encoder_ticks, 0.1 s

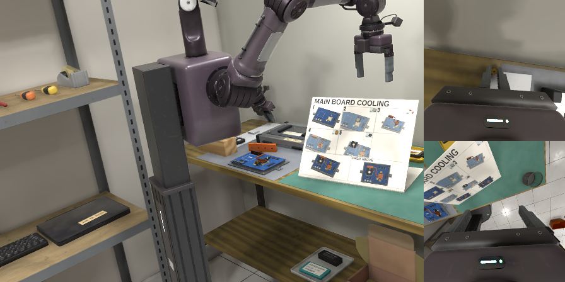R joints -18 146 24 91 -82 52 117, 471 -348 390, 0 0 -100, 0 -100 0, 110. L joints 83 57 -117 49 -33 8 -68, 630 598 24, 47 16 -87, 32 -95 0, 13. Torso joints 721. Base. Camera -500 -1446 717, 34 89 -31, 90 -40 -15
1839,3714,2320,3082,1119,2641,3378,110,2994,2701,722,2601,1672,2141,1274,13,721,0,0,2048

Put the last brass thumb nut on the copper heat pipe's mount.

1840,3714,2320,3082,1119,2641,3378,110,3006,2714,722,2622,1664,2132,1272,10,721,0,0,2048
